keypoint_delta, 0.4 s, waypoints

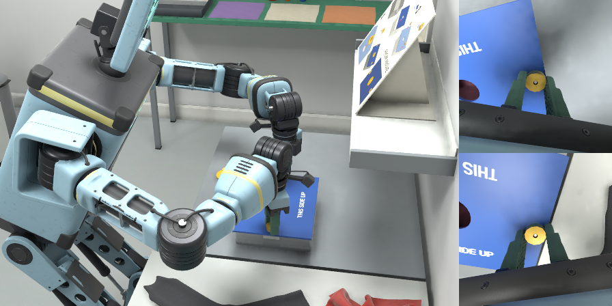R 81 951 1167, 0 100 0, 26 0 -97, 29. L 126 950 1395, 0 100 0, 59 0 80, 27. Base. Camera 1041, -1 53 85, 100 2 0

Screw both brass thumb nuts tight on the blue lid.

R501500500503500488496500511 L499500501485499476516499522 B500500500
